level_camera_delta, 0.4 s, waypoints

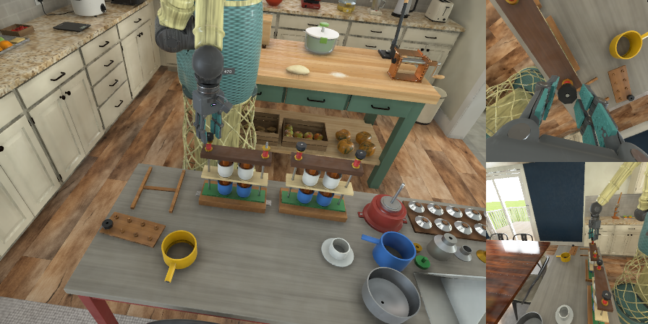R -73 537 746, 0 100 1, -81 0 -59, 40. Camera 1674, 5 66 75, 100 -7 0

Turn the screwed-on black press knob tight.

R500500501500409499500
